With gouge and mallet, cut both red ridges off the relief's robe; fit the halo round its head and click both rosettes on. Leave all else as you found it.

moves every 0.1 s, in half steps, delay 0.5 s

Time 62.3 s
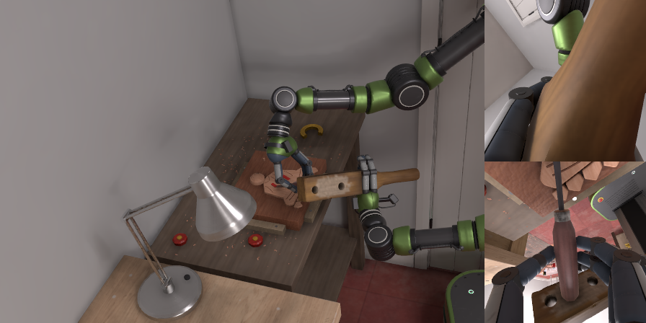C539 R499784569533584457580500561022t500481645i512520645m488520646e581743611 L544774574501430571473568568000t500501642i512498644m488492642e632779508

L447554575494586432500
L473526542495546465500
L511480488496482517500
L544460458498446548500
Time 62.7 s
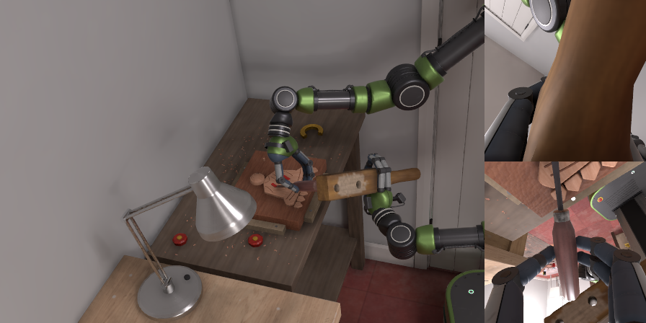C539 R499784569533584457579500561022t500481645i512520645m488520646e581742611 L550768569500429571443558558000t500501642i512498644m488493642e643780507

R502496504 L553448449500438559500
R501496506 L533468470499464533500
L500496503498506499500
R500500503 L465528544497554459500
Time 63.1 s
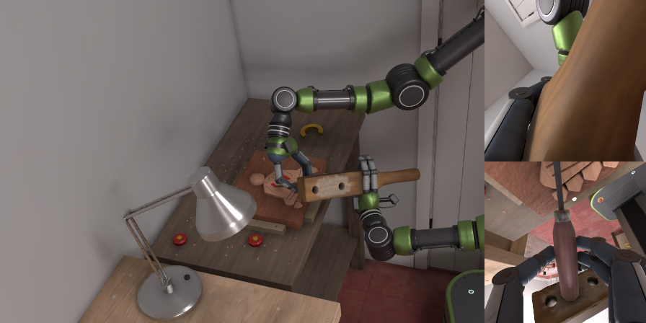C539 R498784569533584457580500561022t500481645i512520645m488520646e581742611 L543773575503429570475568570000t500501642i512499644m488491642e629779509

L447552575495586433500
L467534550495556455500
L504490498495496507500
L529470469497464532500
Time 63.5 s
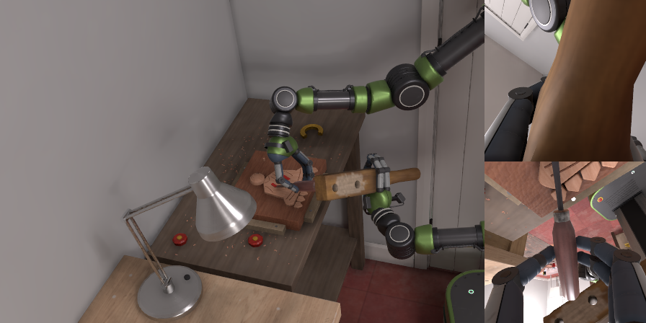C539 R499784569533584457580500561022t500481645i512520645m488520646e581742611 L550768569499430571443558557000t500501642i512498644m488493642e643780507

R502496504 L525466471501470533500
Rm500480492
L509488491499494509500
L504494498
